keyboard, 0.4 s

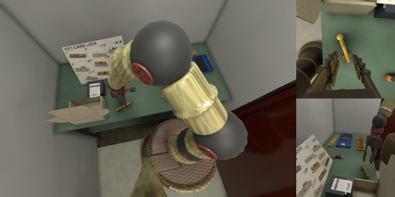R -173 807 322, -8 99 7, -26 -8 96, 38. Base. Camera 942, 0 92 39, 100 0 0

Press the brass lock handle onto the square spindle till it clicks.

> a43 f22 s19 k2 q10 l4
